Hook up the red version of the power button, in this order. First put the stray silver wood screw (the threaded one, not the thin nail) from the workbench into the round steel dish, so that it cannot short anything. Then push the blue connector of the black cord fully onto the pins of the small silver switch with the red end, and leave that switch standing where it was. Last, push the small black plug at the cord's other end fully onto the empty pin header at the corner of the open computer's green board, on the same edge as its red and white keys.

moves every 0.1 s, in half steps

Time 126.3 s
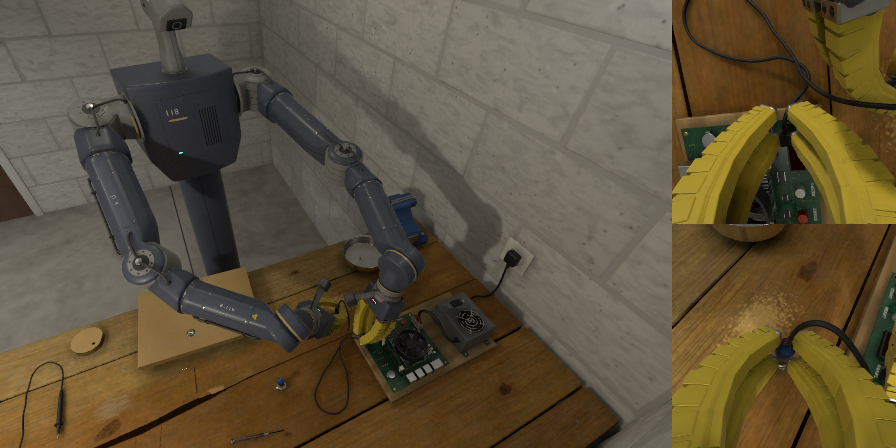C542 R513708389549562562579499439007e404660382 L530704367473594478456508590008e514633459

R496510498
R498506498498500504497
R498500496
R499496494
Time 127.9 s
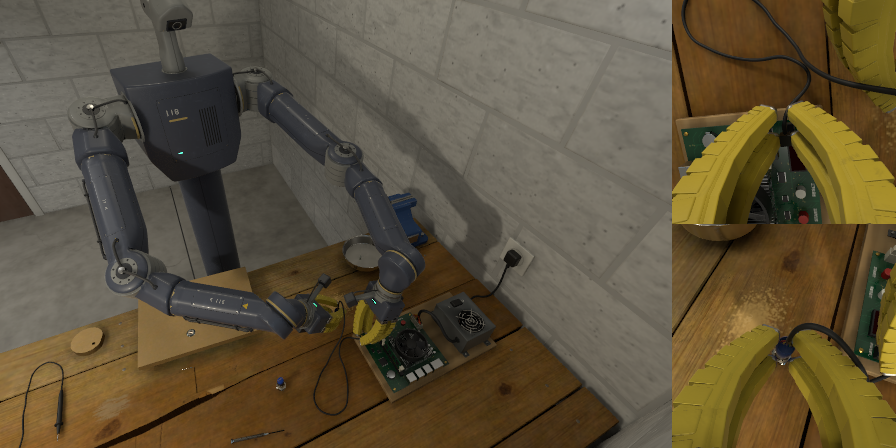C542 R512707388558566547563500422016e396663379 L530704367473594478456508590008e514633459

R496498500496554504500
R498498502497552506500
R498500504499546506500e472518499
R498502502500540504500e482518504
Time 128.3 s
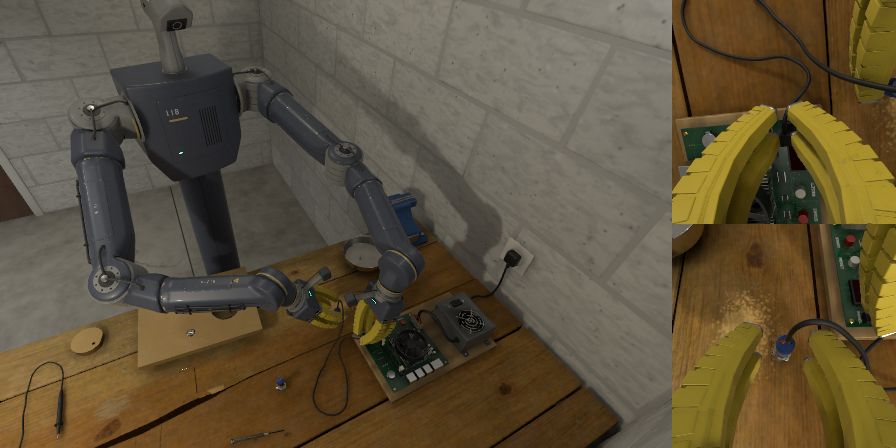C542 R512706388567570525535500406042e386667376 L530704367472594478456508590008e514633459

R498500502500532502500
R500500502498522502500
R500500500498512502500
hold
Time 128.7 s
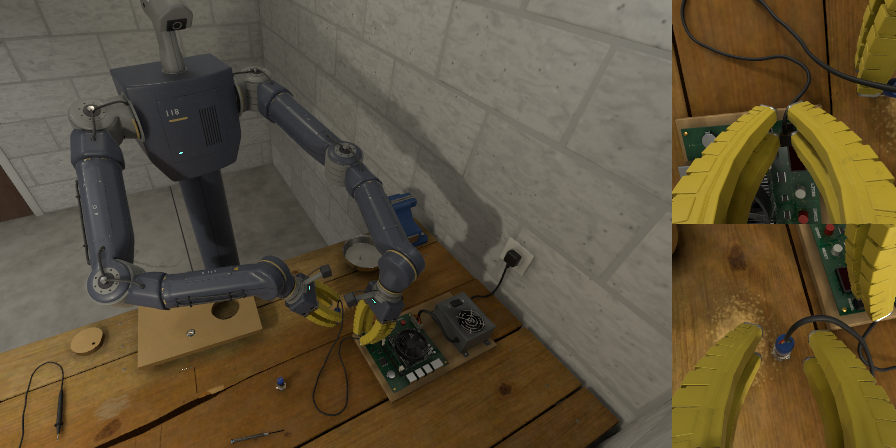C542 R511706388570571512517500402042e384669377 L530704367473594478456508590008e514633459

hold
R500510500500500500486
R500520500
R498522500
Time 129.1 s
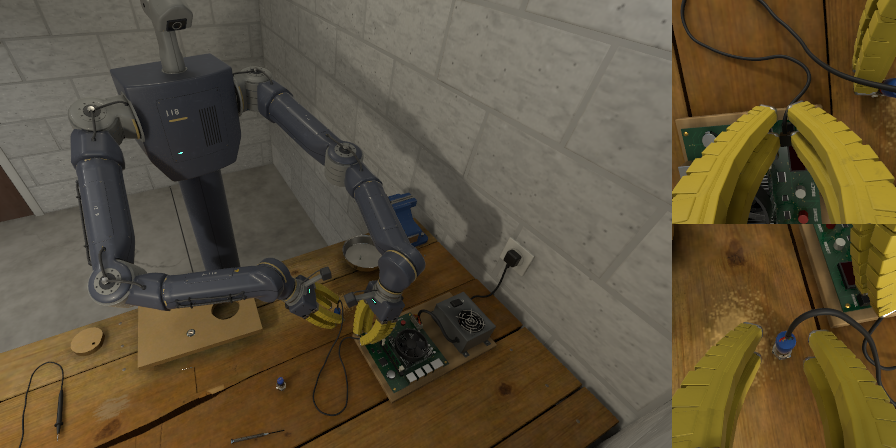C542 R511709388570571512517500402042e384670377 L530704367473594478456508590008e514633459

R498518498
R498512498
R500504500
hold
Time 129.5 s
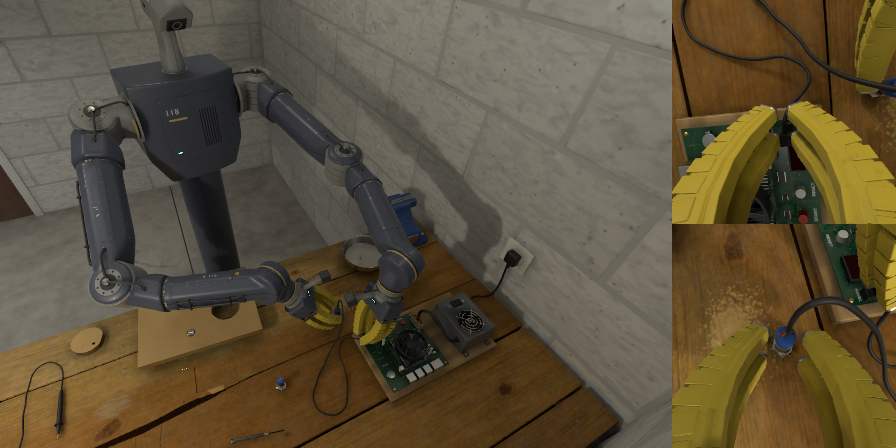C542 R511711388570571512517500402030e384671378 L530704367473594478456508590008e514633459

R500500500500500500470
hold
hold
hold
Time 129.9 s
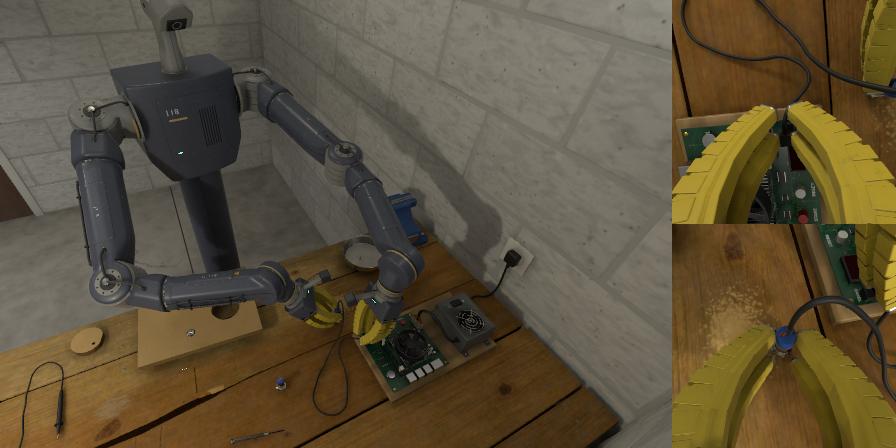C542 R511711388570571512517500402016e384671378 L530704367473594478456508590008e514633459

hold
hold
R501498510
R500494520
